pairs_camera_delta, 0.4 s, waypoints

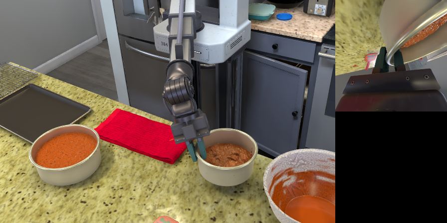R 86 118 1065, 30 95 12, 94 -28 -19, 15. Camera 817, -8 -81 -58

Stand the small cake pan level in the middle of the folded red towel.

position x=-111 y=-58 z=+96 rotation rx=+1.4 ry=+9.8 rz=+5.7 grip=-15
